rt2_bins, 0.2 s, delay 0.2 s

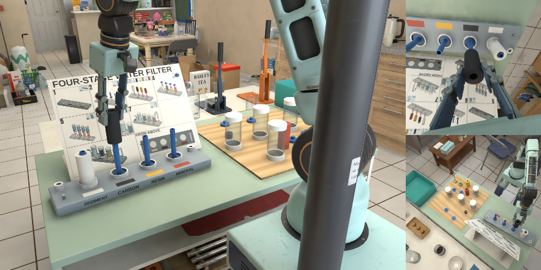R 505 253 209, 25 11 -96, -41 91 0, 37. Base. Camera -300 415 483, 81 -43 -39, -47 -88 -2

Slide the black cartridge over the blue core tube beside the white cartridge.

0 128 128 114 128 128 128 205 128 128 128
